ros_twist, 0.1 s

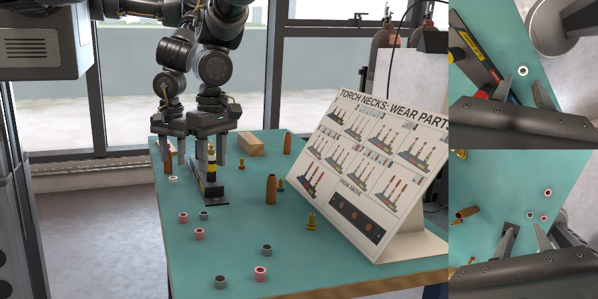R 396 -222 132, 0 0 -100, -85 -53 0, 42. L 331 7 68, 0 0 -100, -76 65 0, 46. Base. Camera 240 -972 414, 23 92 -31, 97 -24 1

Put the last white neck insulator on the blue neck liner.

right_twist: {linear: {x: 0.000, y: 0.000, z: 0.000}, angular: {x: 0.00, y: 0.00, z: 0.00}}
right_gripper: {position: 0.042}
left_twist: {linear: {x: -0.002, y: -0.011, z: -0.066}, angular: {x: 0.00, y: 0.00, z: 0.00}}
left_gripper: {position: 0.046}
cmd_vel: {linear: {x: 0.000, y: 0.000}, angular: {z: 0.00}}
